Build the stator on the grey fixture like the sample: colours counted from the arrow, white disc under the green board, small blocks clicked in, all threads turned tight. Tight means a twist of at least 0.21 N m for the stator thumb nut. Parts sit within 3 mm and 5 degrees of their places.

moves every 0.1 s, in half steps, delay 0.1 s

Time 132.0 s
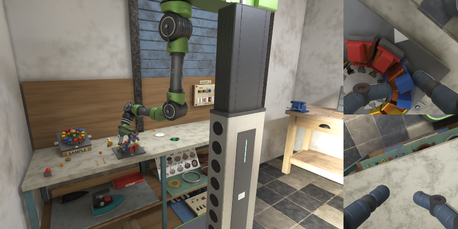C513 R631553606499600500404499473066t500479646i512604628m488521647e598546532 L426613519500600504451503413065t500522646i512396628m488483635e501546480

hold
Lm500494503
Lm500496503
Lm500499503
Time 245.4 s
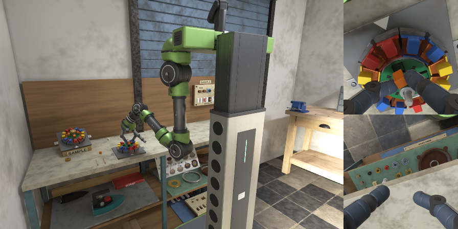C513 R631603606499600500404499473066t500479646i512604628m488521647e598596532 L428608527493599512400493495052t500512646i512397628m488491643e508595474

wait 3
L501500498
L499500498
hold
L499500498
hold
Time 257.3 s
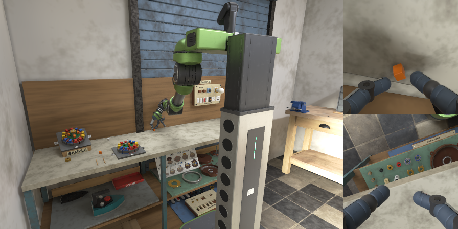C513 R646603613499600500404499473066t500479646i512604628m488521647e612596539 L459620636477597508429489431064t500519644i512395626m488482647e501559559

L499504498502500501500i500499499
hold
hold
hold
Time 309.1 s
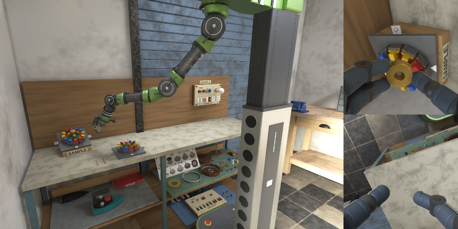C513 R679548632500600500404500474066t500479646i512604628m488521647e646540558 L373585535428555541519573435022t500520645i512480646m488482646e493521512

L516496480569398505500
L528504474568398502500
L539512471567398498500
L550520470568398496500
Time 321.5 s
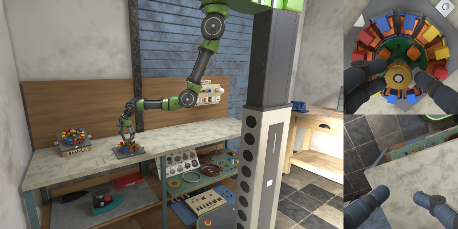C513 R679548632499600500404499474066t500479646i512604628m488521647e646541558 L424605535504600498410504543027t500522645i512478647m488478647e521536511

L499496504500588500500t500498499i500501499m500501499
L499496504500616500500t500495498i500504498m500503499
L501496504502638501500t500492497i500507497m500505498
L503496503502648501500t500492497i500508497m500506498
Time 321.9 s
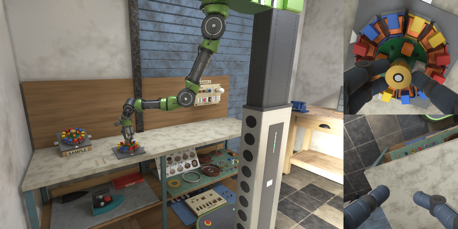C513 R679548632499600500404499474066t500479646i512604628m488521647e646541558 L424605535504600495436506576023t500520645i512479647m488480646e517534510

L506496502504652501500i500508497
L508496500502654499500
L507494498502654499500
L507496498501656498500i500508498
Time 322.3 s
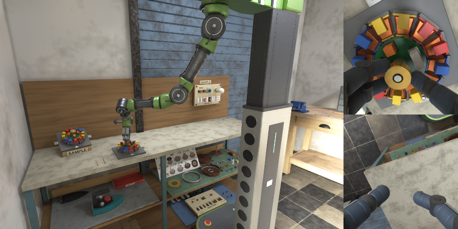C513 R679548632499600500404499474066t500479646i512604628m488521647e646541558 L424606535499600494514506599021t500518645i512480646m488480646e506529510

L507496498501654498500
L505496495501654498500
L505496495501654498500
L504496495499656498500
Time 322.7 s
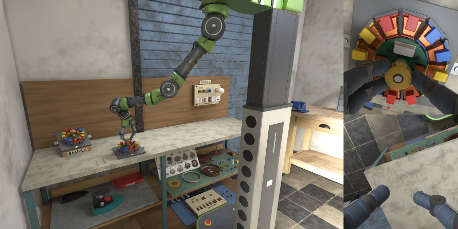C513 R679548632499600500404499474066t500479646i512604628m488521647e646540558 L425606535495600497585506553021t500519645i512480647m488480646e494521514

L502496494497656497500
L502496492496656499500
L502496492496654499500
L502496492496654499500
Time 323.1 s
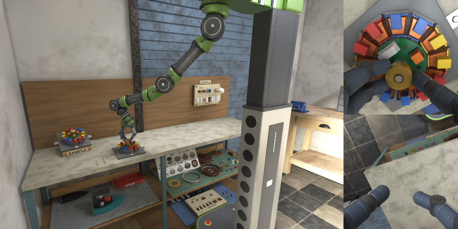C513 R679548632499600500404500474066t500479646i512604628m488521647e646540558 L425606534495600503595506469021t500519645i512481646m488481646e489516520

L500496494496656501500
L500496494496656501500
L497494495498656501500
L497494495497656503500
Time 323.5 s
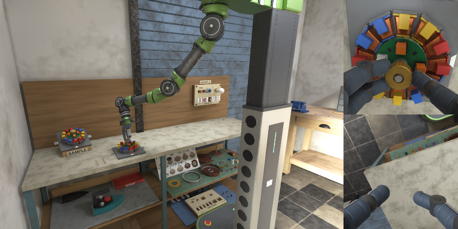C513 R679548632500600500404500474066t500479646i512604628m488521647e646541558 L424606534499600506537506407021t500519645i512481647m488481646e497522522

L495496496497656503500
L494496498496656505500
L492494500496656505500
L492494500498654506500
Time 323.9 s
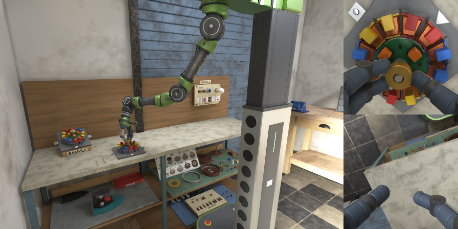C513 R679548632500600500404500474066t500479646i512604628m488521647e646541558 L424606534504600505453507412021t500519645i512481647m488481646e510530519

L496496501499650504500
L501498502501642504500
L502498501500610506500
L502498499500568506500t500495499i500506498m500503500
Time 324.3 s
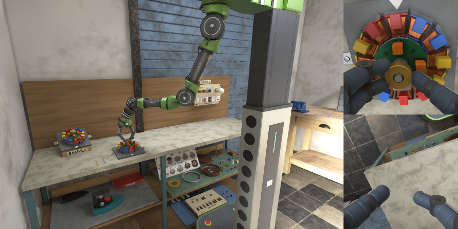C513 R679548632499600500404499474066t500479646i512604628m488521647e646541558 L423606534506600501403506478021t500519645i512480647m488481646e519535514

hold
hold
L501498498500502500500
hold
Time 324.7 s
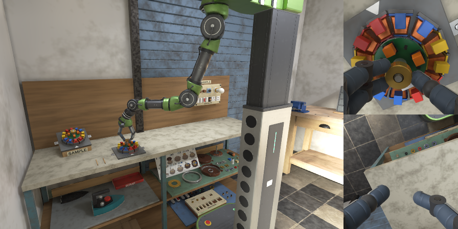C513 R679548632499600500404499474066t500479646i512604628m488521647e646540558 L423606535504600500400504507022t500519645i512480647m488480647e522536512

Lt500496499i500504499m500502499
L502498499500494500500t500499500i500501500m500501500
L501498498500484500500t500501500i500499500m500499500
L499498498500464500500t500503500i500498500m500498500
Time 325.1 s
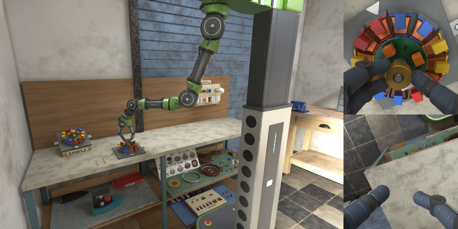C513 R679548632499600500404499474066t500479646i512604628m488521647e646540558 L423606534504600500400504506022t500519645i512480647m488480647e521536512

L497496495500442500500t500504500i500497500m500497500
L497490495500408500500t500505500i500496500m500496500
L499484496500378500500
L502484494500360500500
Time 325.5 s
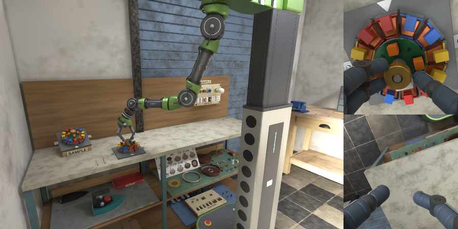C513 R679548632499600500404499474066t500479646i512604628m488521647e646541558 L423605534505600501403505477029t500523646i512477647m488476647e520535514

L504490495499350502500
L505494495498348501500
L505496495498348501500
L507496496498348499500
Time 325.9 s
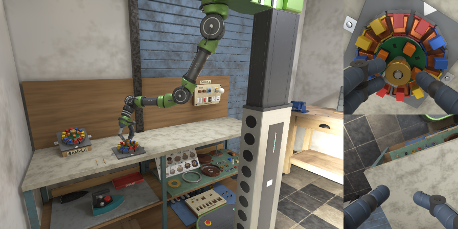C513 R679548632499600500404499474066t500479646i512604628m488521647e646541558 L424604534503600505450506414033t500525646i512475647m488475647e512531518

L507496498498348499500
L506496500499348498500
L506496500499350498500
L506498500499350498500
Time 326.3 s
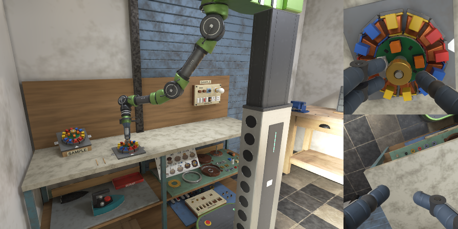C513 R679548632499600500404499474066t500479646i512604628m488521647e646541558 L424604534498600505533506406033t500525646i512475647m488475647e499524522

L506498502499350498500
L506496502501348498500
L506496502501348498500
L506496502501348498500
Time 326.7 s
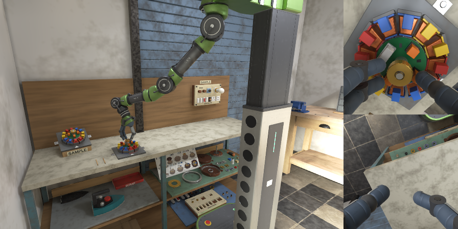C513 R679548632499600500404499474066t500479646i512604628m488521647e646540558 L425604534495600502593505462033t500525646i512475647m488475647e490517520

L505496504501348498500
L503496503502348499500
L501496502502348499500
L501496504502348501500
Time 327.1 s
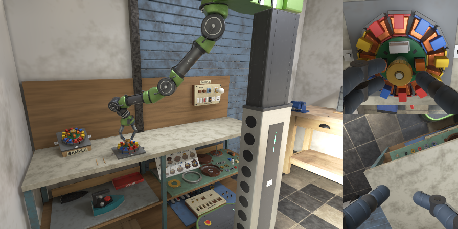C513 R679548631499600500404500474066t500479646i512604628m488521647e646541558 L425604535495600497589505546033t500525646i512475647m488475647e493520515

L499496504502348501500
L499498504502348501500
L498498501502348501500
L498498501502348501500
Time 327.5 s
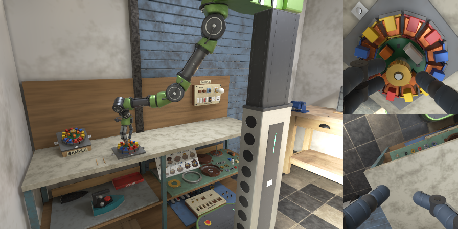C513 R679548632499600500404500474066t500479646i512604628m488521647e646541558 L424604535499600494523506597033t500525646i512475647m488475647e504528511

L496496501501350502500
L499498498501354502500
L502500494501362504500
L504506495503392505500
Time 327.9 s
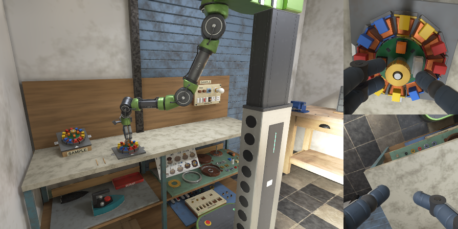C513 R679548632499600500404500474066t500479646i512604628m488521647e646541558 L423604535504600495442506581033t500525646i512475647m488475647e516534510

L502510499503428505500
L502510501501460502500
hold
hold
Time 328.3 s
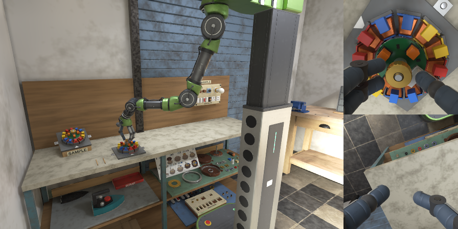C513 R679548632499600500404499474066t500479646i512604628m488521647e646541558 L423605535504600498410504543033t500525646i512475647m488475647e521536511

hold
hold
hold
L501498498500506500500t500495500i500506500m500506500
L501498498500516500500
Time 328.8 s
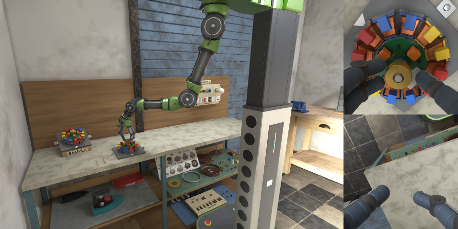C513 R679548632499600500404499474066t500479646i512604628m488521647e646541558 L424606535504600498409504541033t500525646i512475647m488475647e521536511

L500498500500534500500t500495500i500506500m500506500
L499498504500556500500t500495500i500506500m500506500
L499496504500588500500t500497500i500502499m500502499
L499496504500616500500t500497499i500505498m500503499
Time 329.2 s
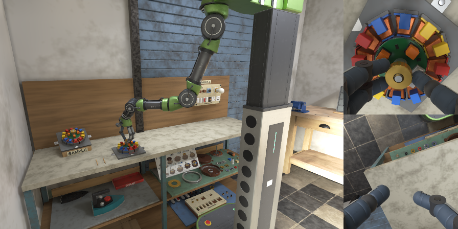C513 R679548632499600500404499474066t500479646i512604628m488521647e646541558 L424606535504600497416505555024t500520646i512479648m488480647e520535511

L501496504502638501500t500494498i500508497m500506498
L503496503502648501500t500492497i500509497m500507498
L506496502504652499500
L506496500504654499500
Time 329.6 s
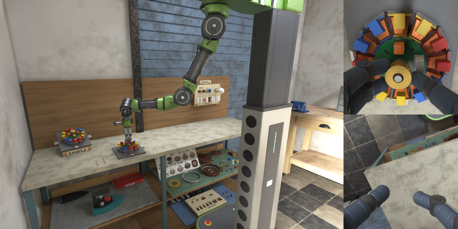C513 R679548632499600500404499474066t500479646i512604628m488521647e646541558 L424606535501600494471506596022t500519645i512480647m488481647e512532510

L506496500502656499500
L507496498502656499500
L507496498501656498500
L505496497501654496500
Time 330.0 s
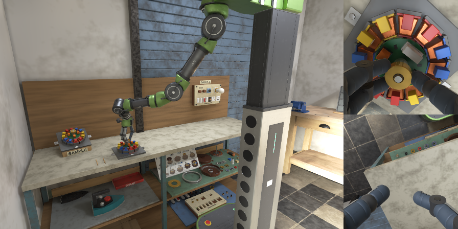C513 R679548632499600500404499474066t500479646i512604628m488521647e646540558 L425606535496600495555506583021t500519645i512480647m488481647e499525512

L505496495499654496500
L504496495499654498500
L504496495499656498500
L502496494499656498500
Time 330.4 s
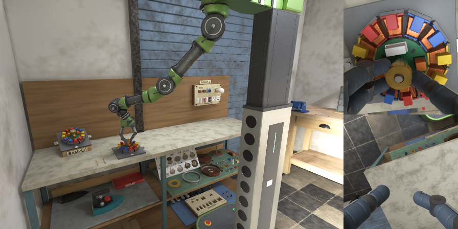C513 R679548632499600500404500474066t500479646i512604628m488521647e646540558 L425606534494600500599506512021t500519645i512481647m488481647e489517517

L502496494496656499500
L502496494496656499500
L500496494496656501500
L500496494496656501500
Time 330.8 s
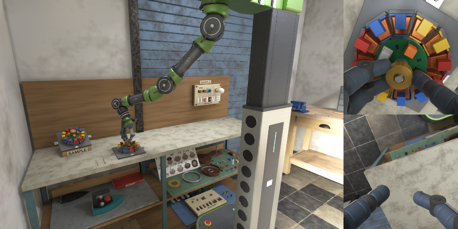C513 R679548632500600500404500474066t500479646i512604628m488521647e646541558 L424606534496600505573506432021t500519645i512481647m488481647e492518521

L497496495496654501500
L497494495496654501500
L495496496498654501500
L495496496498654501500
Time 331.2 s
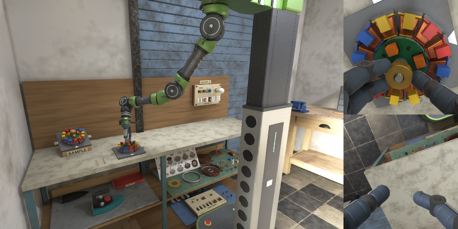C513 R679548632499600500404500474066t500479646i512604628m488521647e646541558 L424606534501600506494506400021t500519645i512481647m488482647e503526521

L492496498499654502500
L492496500499654504500
L496496501499648504500
L501498502501638504500
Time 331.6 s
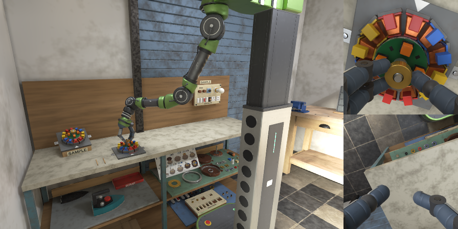C513 R679548632499600500404499474066t500479646i512604628m488521647e646541558 L423606534506600503420506441021t500519645i512480647m488481647e515533516

L502498501501610504500
L502498501501568504500
hold
hold
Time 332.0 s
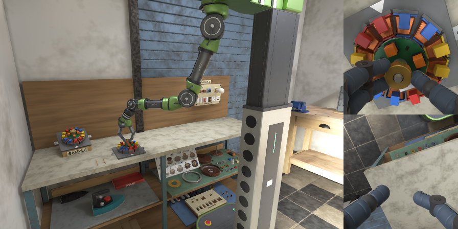C513 R679548632499600500404500474066t500479646i512604628m488521647e646540558 L423606535505600500400505502021t500519645i512480647m488481647e521535513

L501498498
hold
Lt500495498i500506498m500505498
L501498498500494500500t500498499i500502499m500502499
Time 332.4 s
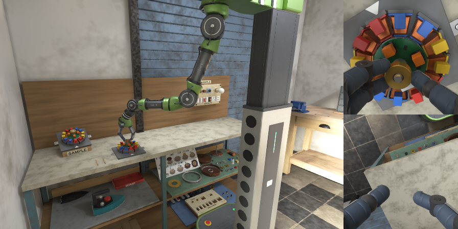C513 R679548632499600500404499474066t500479646i512604628m488521647e646541558 L423606535504600499400504507021t500519645i512480647m488481647e521536512

L501496498500486500500t500501500i500499500m500499500
L499496498500468500500t500502500i500498500m500498500
L497494495500444500500t500503500i500497500m500497500
L497488495500410500500t500505500i500496500m500496500
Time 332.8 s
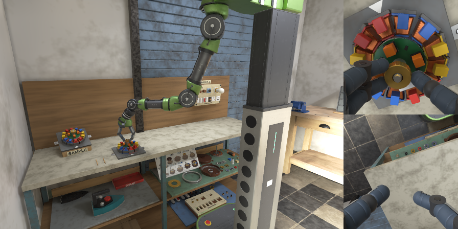C513 R679548632499600500404499474066t500479646i512604628m488521647e646541558 L423606534504600500400504496025t500520645i512478647m488478647e521535513

L500484494500380500500t500505500m500497499
L502484494500362500500
L504490495499352502500
L505494495498348501500
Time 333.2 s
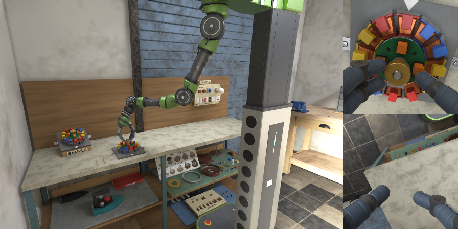C513 R679548632499600500404499474066t500479646i512604628m488521647e646540558 L423604534504600504423506436033t500525645i512475647m488475646e517534516

L507496496498348501500
L507496496498348499500i500501499
L507498498498348499500m500501500
L507498498498348499500
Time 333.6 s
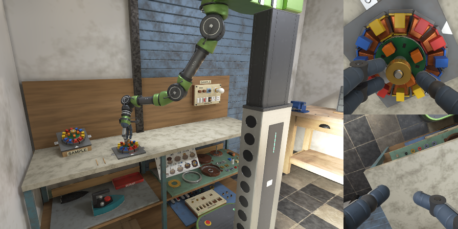C513 R679548632499600500404499474066t500479646i512604628m488521647e646541558 L424604534500600505499505400034t500526645i512475647m488475646e506528520

L506498500499348498500
L506496500501350498500
L506496502501350498500
L506496502501350498500
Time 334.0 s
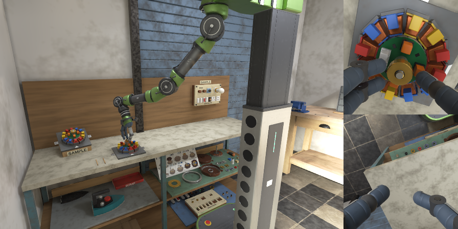C513 R679548632499600500404499474066t500479646i512604628m488521647e646540558 L424604534496600503575505434033t500526645i512476646m488475646e493519522

L506496502501348498500
L503496503501348498500
L505496504501348498500
L503496503501348498500
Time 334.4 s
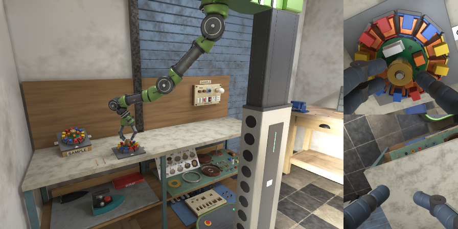C513 R679548632499600500404500474066t500479646i512604628m488521647e646541558 L425604535494600499599506513033t500526645i512476646m488475646e490517518

L503496503502348499500
L501496504502348499500
L501496504502348501500
L499496504502348501500
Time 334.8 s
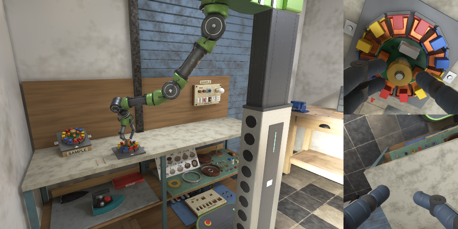C513 R679548632499600500404500474066t500479646i512604628m488521647e646541558 L424604535497600495555506584033t500526645i512476646m488476646e497524512

L498498501502348501500
L496498501504348501500
L496498501501350502500
L499498498501354502500
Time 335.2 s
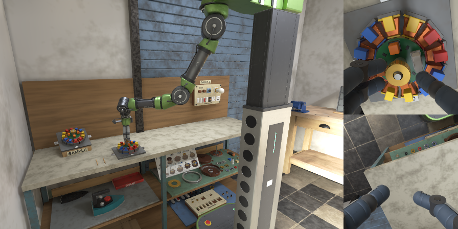C513 R679548632499600500404500474066t500479646i512604628m488521647e646541558 L423604535502600495472506596033t500526645i512476646m488476646e510531510

L504500495501360502500
L504506495503388505500
L501510496501424504500
L500510500501458504500
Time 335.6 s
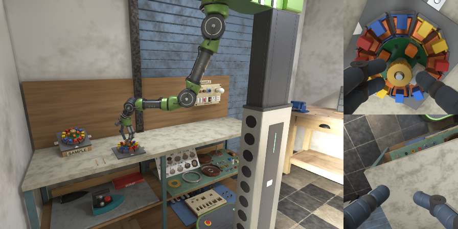C513 R679548632499600500404500474066t500479646i512604628m488521647e646540558 L424605535505600497415505552033t500526645i512476646m488476646e519535511

hold
hold
L502500499500498500500
hold
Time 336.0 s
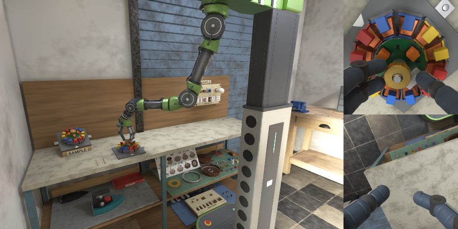C513 R679548632499600500404500474066t500479646i512604628m488521647e646541558 L423606535503600498409504541033t500526645i512476646m488476646e521536511

hold
L502498499500506500500t500494500i500506500m500506500
L502498499500514500500t500499500i500500501m500501500
L500498500500534500500t500496499i500503499m500503499
L499498502500554500500t500496500i500504500m500504500
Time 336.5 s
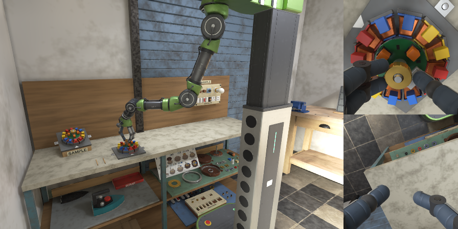C513 R679548632499600500404499474066t500479646i512604628m488521647e646541558 L423606535504600498411504545028t500523645i512478647m488478646e521536511

L499498504500580500500i500505500
L501496502500598500500i500499501m500499501
L501496502500610500500t500501500i500501500m500499500
L502498501502616501500t500497499i500504499m500503499
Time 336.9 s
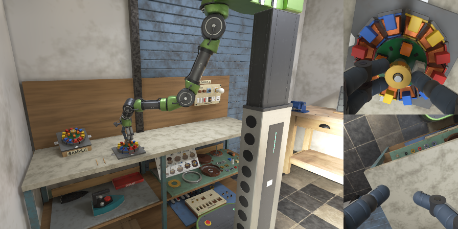C513 R679548632499600500404499474066t500479646i512604628m488521647e646540558 L424606535503600495439505579024t500520645i512478647m488479647e518534510

L504498501502618499500t500494498i500507498m500506498
L504498501502618499500t500492497i500507498m500507498
L504496499502618501500
L504496499502618501500t500493498i500507498m500507498
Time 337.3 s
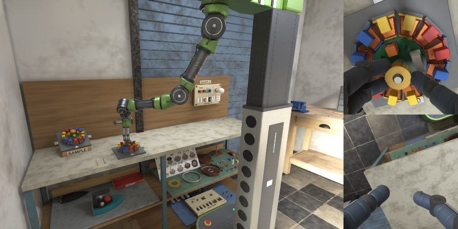C513 R679548632499600500404499474066t500479646i512604628m488521647e646541558 L424606535500600495500505600022t500519645i512480647m488480646e509531510

L505496497502618501500
L505496497501618498500i500506498
L505496497501618498500
L505496497499618498500
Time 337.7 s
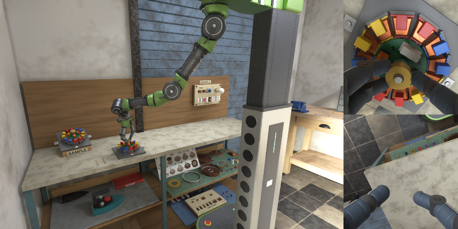C513 R679548632499600500404499474066t500479646i512604628m488521647e646541558 L424606535496600497562505578021t500519645i512481646m488480646e499525512

L503498497498618499500
L503498497498618499500
L504496495500618500500
L502496494499618498500
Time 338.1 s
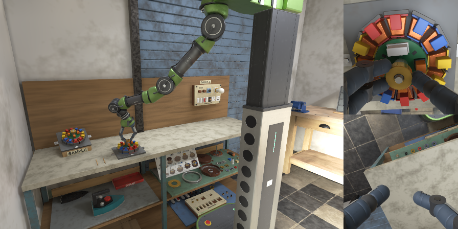C513 R679548632499600500404499474066t500479646i512604628m488521647e646540558 L425606535495600499597505523021t500519645i512481646m488481646e490518516

L502498494498618499500
L501496496498618499500t500493498i500504499m500504499
L502496494500618500500t500494498i500503499m500503499
L499496496500618500500t500493498i500504499m500504499
